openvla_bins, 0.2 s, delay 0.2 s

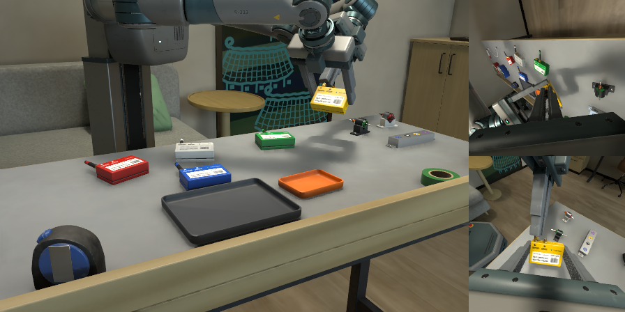R 228 -141 957, 34 54 77, 84 20 -51, 79. L 222 -183 988, -43 82 -38, 61 57 54, 7. Camera 1095, 0 -94 -34

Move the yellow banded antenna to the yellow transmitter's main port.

128 128 128 128 128 128 130 128 127 128 91 198 97 0
